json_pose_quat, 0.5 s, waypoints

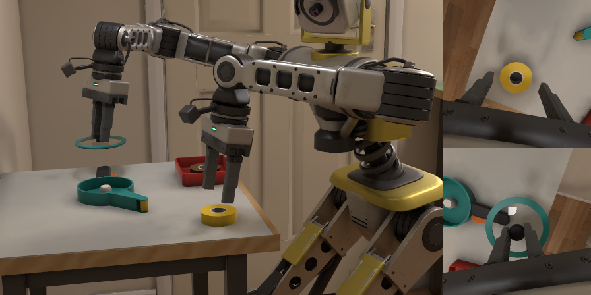R 527 -160 89, 17 4 -98, 23 -97 0, 24. L 431 221 58, 17 -1 -99, -6 -100 0, 78. Base. Camera 955 1322 445, -42 -87 -25, -90 44 -2
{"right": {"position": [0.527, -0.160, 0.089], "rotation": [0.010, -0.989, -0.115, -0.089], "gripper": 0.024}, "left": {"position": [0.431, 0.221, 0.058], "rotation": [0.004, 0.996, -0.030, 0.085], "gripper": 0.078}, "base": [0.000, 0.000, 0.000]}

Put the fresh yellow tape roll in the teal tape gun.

{"right": {"gripper": 0.000}, "left": {"position": [0.432, 0.222, 0.016]}}
